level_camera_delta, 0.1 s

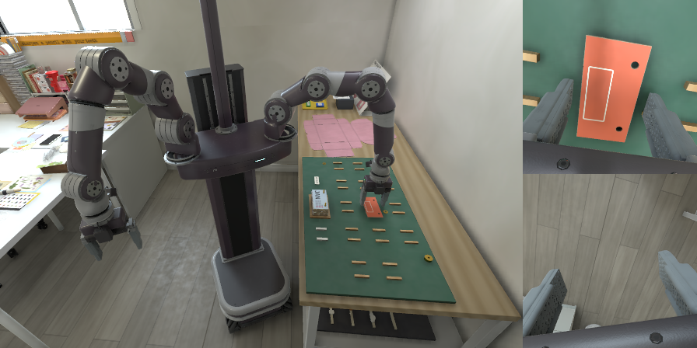R -425 587 477, 0 100 0, 94 0 33, 94. L 416 776 823, 0 100 0, 100 0 -10, 72. Base. Camera 1621, -3 59 80, 100 5 0

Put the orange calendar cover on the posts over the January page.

R500500500500500500500 L500512499500498500500 B500500500
